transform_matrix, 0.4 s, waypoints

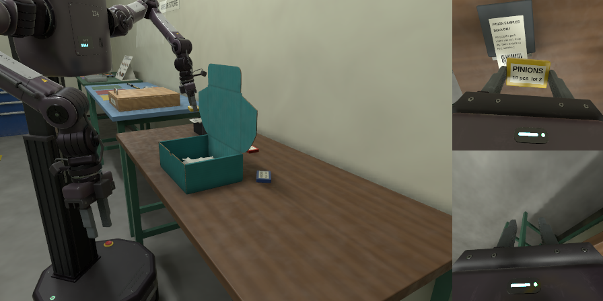R 426 -433 44, 14 -5 -99, 0 100 -5, 40. L 321 447 155, 16 11 -98, 53 -85 0, 75. Base. Camera 876 -947 446, -25 91 -33, 96 27 0
right matrix: -0.991 -0.001 0.135 0.426 -0.008 0.999 -0.053 -0.433 -0.135 -0.053 -0.989 0.044; gripper: 0.040
left matrix: 0.831 0.532 0.161 0.321 0.521 -0.847 0.106 0.447 0.193 -0.004 -0.981 0.155; gripper: 0.075
base: 0.000 0.000 0.000

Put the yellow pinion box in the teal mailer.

right matrix: -0.991 -0.001 0.135 0.426 -0.008 0.999 -0.052 -0.433 -0.135 -0.053 -0.989 0.044
left matrix: 0.763 0.629 0.147 0.300 0.618 -0.777 0.119 0.288 0.189 0.001 -0.982 0.156; gripper: 0.070
